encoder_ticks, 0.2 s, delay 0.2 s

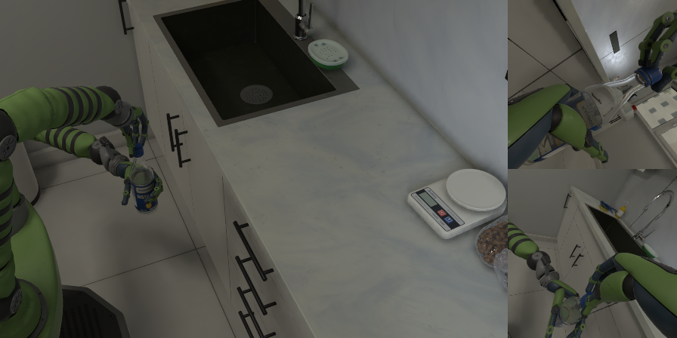R joints -56 20 -15 117 -9 20 -4, 451 107 892, 1 0 -100, 64 77 0, 26, tips 15 23 147, 23 62 143, 6 66 143. L joints 85 93 69 135 -44 14 15, 431 66 750, -24 -97 1, -97 24 1, 51, tips 14 -4 149, 22 -79 143, 6 -62 144. Torso joints 269. Camera 293 -1135 1945, 27 68 -68, 92 -38 -2
1409,2277,1873,3381,1943,2277,2001,26,15,23,147,23,62,143,6,66,143,3010,3110,2828,3583,1545,2203,2224,51,14,-4,149,22,-79,143,6,-62,144,269

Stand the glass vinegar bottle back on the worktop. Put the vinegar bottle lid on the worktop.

1685,2304,2117,3316,2198,2406,1433,12,15,34,147,22,57,142,6,60,141,3007,3102,2829,3585,1540,2199,2222,36,15,-22,150,22,-69,143,6,-55,143,269
